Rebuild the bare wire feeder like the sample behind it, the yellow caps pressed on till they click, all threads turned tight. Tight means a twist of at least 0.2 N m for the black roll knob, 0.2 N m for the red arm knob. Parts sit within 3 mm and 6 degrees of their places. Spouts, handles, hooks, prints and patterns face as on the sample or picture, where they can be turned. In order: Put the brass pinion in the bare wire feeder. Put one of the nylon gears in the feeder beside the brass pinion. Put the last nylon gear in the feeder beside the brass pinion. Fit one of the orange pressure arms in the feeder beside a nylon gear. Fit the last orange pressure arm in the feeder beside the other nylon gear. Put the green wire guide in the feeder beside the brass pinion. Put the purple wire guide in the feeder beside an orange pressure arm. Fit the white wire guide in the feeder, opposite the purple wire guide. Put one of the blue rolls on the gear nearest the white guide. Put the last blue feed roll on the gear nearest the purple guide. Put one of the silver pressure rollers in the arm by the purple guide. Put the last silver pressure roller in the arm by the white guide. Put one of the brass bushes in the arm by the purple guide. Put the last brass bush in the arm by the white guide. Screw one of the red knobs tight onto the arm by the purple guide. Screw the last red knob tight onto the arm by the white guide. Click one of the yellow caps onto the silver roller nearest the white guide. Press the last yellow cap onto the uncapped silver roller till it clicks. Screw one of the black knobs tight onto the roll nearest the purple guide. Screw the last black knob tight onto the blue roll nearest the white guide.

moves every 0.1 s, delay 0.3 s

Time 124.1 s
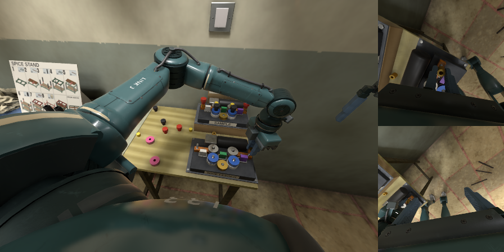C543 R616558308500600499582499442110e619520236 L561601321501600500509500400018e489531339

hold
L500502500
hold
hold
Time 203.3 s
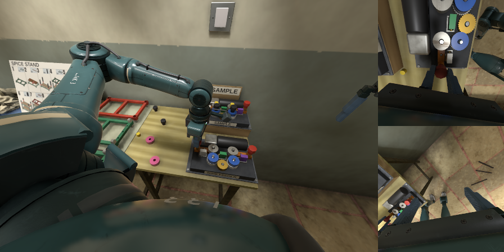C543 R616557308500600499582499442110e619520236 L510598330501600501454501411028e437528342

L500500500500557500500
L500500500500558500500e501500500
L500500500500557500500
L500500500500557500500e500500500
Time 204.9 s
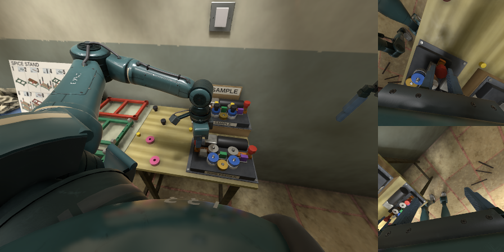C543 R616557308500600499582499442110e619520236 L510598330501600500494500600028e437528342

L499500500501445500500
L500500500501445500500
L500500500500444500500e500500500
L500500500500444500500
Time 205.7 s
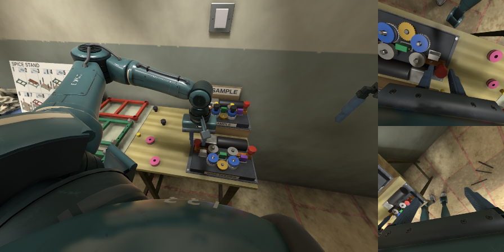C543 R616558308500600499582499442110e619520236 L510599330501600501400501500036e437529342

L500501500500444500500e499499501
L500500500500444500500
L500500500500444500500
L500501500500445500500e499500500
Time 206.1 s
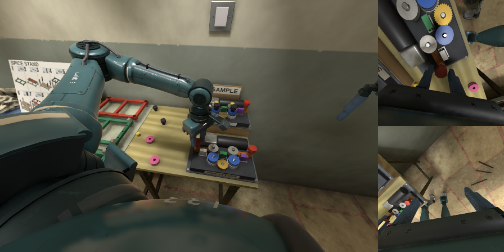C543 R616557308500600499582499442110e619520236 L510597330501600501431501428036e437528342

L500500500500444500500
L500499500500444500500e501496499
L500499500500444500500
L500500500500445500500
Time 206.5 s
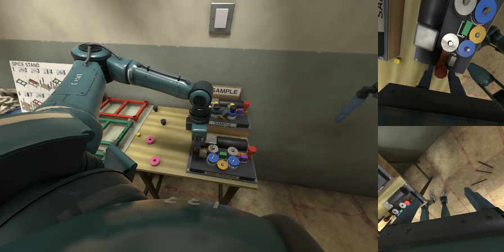C543 R616558308500600499582499442110e619520236 L510599330501600501504501400036e437529342

L500500500500444500500
L500500500500444500500e501497500
L500500500500445500500
L500500500500445500500
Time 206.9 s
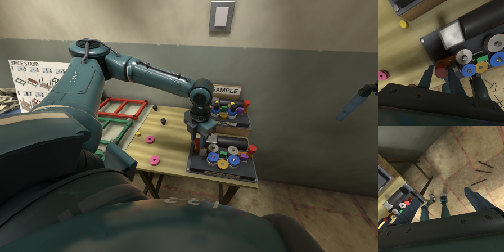C543 R616557308500600499582499442110e619520236 L510597330500600501574500433036e437527342

L500501500500444500500
L500500500501444500500e500499500
L500500500501444500500
L500500500500453499486
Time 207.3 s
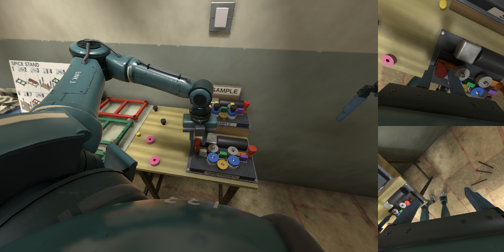C543 R616557308500600499582499442110e619520236 L510598330500600500600500508036e437527342

L500500500500488500500e499499500
L500500500500529500500
L500500500500550500500
L500500500500554500500e500499500
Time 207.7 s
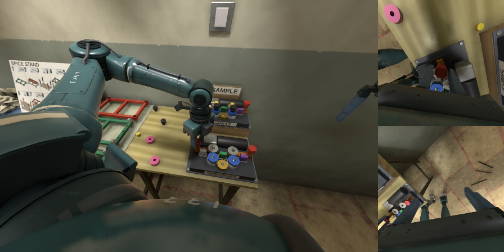C543 R616557308500600499582499442110e619520236 L510598330501600501566499575033e437527342

L500500500500554500500
L500500500500555500500
L500500500500555500500
L500500500500554500500e500500500
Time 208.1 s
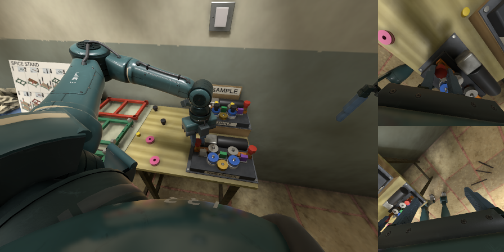C543 R616557308500600499582499442110e619520236 L510598330501600501596499529028e437527342

L500500500500554500500
L500500500500555500500
L500500500500554500500e500500500
L500500500500550500500
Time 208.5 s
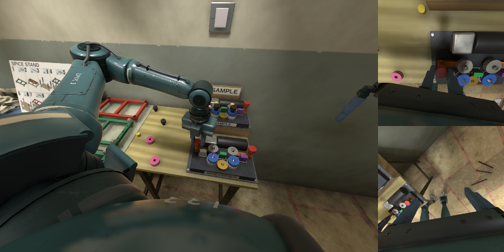C543 R616558308500600499582499442110e619520236 L510598330501600501588500453028e437528342

L500500500500533500500
hold
hold
hold
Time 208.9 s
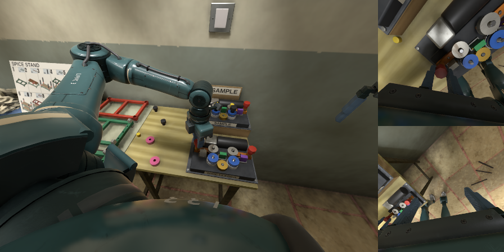C543 R616558308500600499582499442110e619520236 L510599330501600501532500405028e437529342

L500500500500502501510
L500500500500502501508
hold
hold
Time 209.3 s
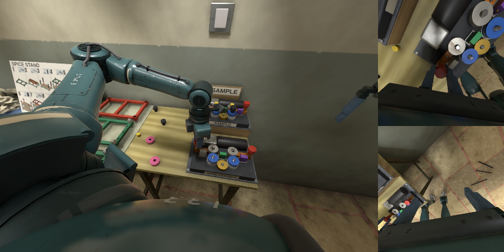C543 R616558308500600499582499442110e619520236 L510599330501600501522500402028e437529342

L500495501
L500486501
L492479503
L479477508500501500500
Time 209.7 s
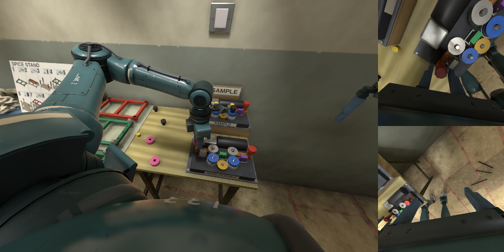C543 R616558308500600499582499442110e619520236 L510599330500600501520501402036e437529342

L465480514
L455487518500502500500
L451493519500502500500
L449497520500502500500
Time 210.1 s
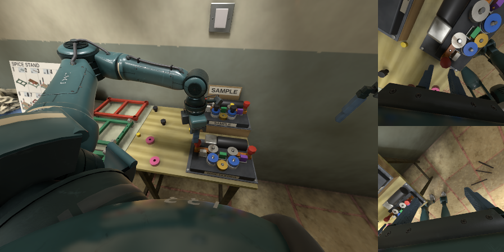C543 R616558308500600499582499442110e619520236 L504590333500600501519501402036e432527340

L449501520500502500500
L448504520500502500500
L449507520500503501500
L450510520
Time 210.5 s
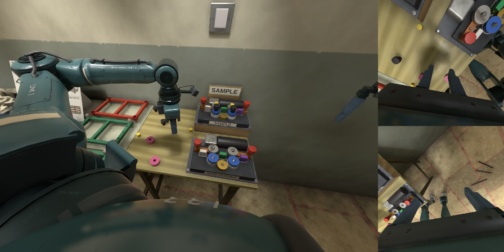C543 R616558308500600499582499442110e619520236 L484587341501600501517501401036e411532330

L450513519501502501500e476517468
L451515519501502500500e480517469
L453519518500502500500e484516473
L457524517500502500500
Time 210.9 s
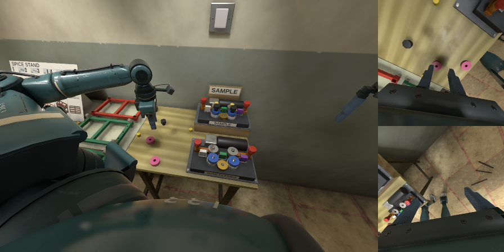C543 R616558308500600499582499442110e619520236 L462591349501600501514501401036e396539316

L465528513500502501500
L476528508
L487524504
L495518502
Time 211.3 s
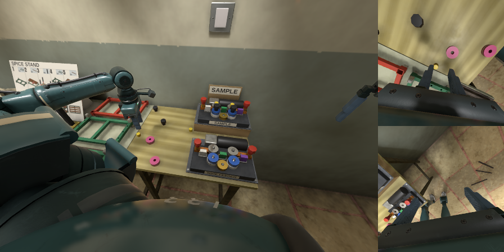C543 R616557308500600499582499442110e619520236 L443599357501600501511501401036e389545304

L499513501
L500509500
L500505500
hold
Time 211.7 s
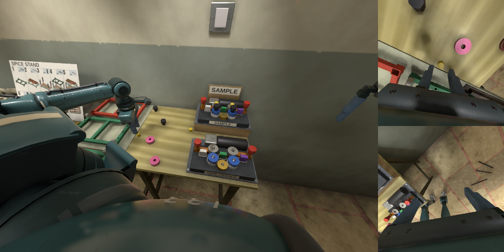C543 R616557308500600499582499442110e619520236 L438608358500600501510501401036e388545302

hold
hold
L500506500
L500512500500501500500
L500514500
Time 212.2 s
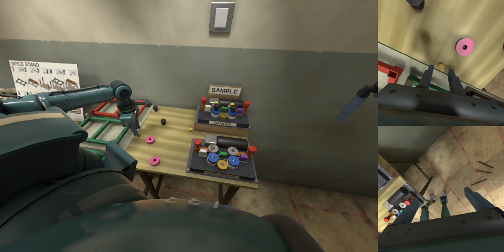C543 R616558308500600499582499442110e619520236 L438610358500600501510501401036e388545302

L500513500
L500510500
L500507500
hold
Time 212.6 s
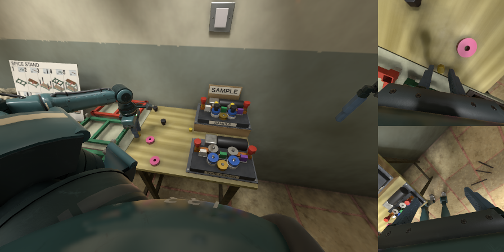C543 R616557308500600499582499442110e619520236 L438615358500600501509501400036e389544303

hold
hold
L500500500500500500474
hold
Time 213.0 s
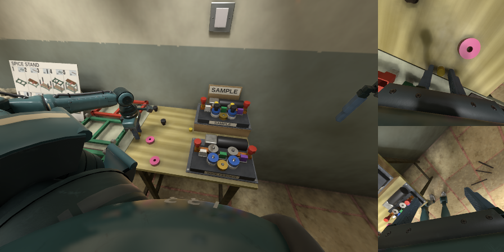C543 R616557308500600499582499442110e619520236 L438617358500600501509501400036e389544304

hold
hold
hold
hold
hold
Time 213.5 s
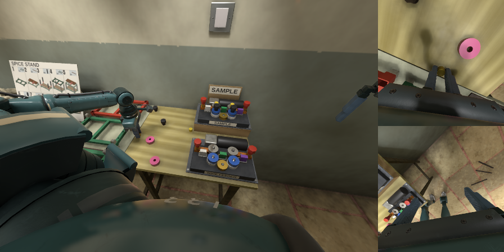C543 R616557308500600499582499442110e619520236 L438617358500600501509501400019e389544304

hold
L501491500
L503482499e498506495
L508472496e498505496
L516467494
L527466491
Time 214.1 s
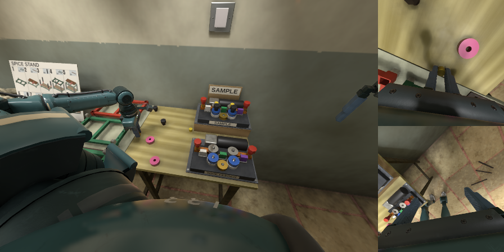C543 R616558308500600499582499442110e619520236 L439615358500600501509501400018e389544304

L536467489
L541471486
L544476484
L546480484
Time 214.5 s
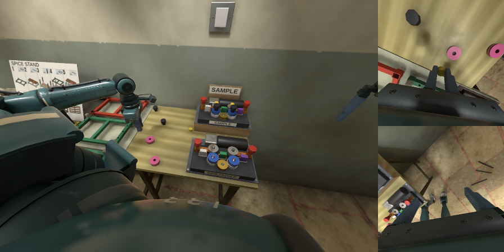C543 R616557308500600499582499442110e619520236 L447601355500600501509501400018e389544304

L547483484
L548486483
L548488483e531479530
L549490483
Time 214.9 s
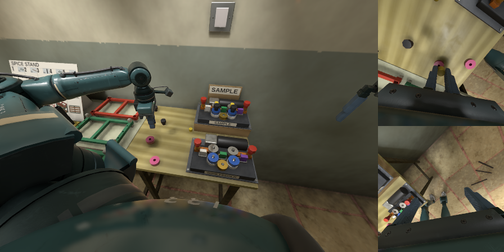C543 R616557308500600499582499442110e619520236 L465591349500600501509501400018e396539315

L549491484
L550494483
L549496483
L549498483500500499500
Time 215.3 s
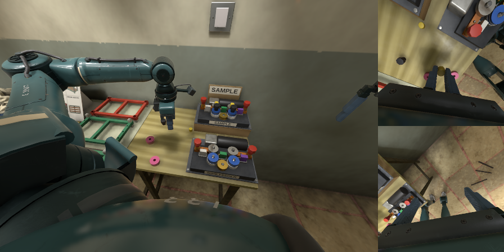C543 R616557308501600499582499442110e619520236 L486587341500600501509501400018e409531328

L549501483e550487517
L547504484e550489513
L543507485e547492509
L534510489e538500506
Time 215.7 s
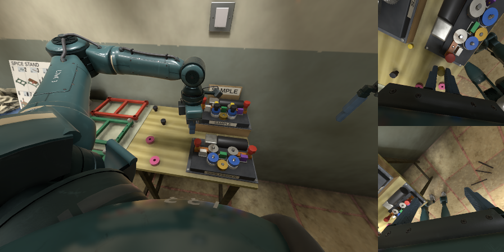C543 R616557308501600499582499442110e619520236 L506585334500600501509501400018e429524339

L525512492e528503504
L515512495
L508512497
L503509499
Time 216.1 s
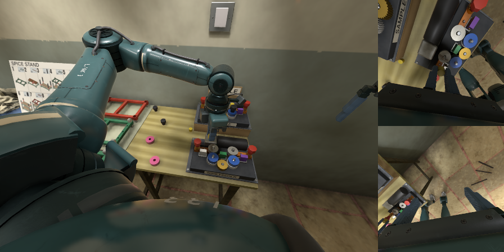C543 R616557308500600499582499442110e619520236 L523588328500600501509501400018e449521343

L500506500
hold
hold
L500500500
